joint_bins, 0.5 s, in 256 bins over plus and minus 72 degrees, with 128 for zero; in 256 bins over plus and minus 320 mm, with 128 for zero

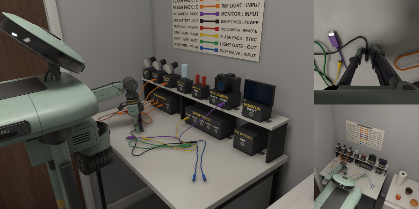R joints -100 98 75 114 -106 -96 22, 560 273 20, 6 -5 -100, 63 77 0, 23. Torso joints 573. Base. Camera 4 -787 630, 50 78 -37, 83 -56 -6

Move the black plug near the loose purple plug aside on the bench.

128 128 128 128 128 128 128 0 128 128 128 128
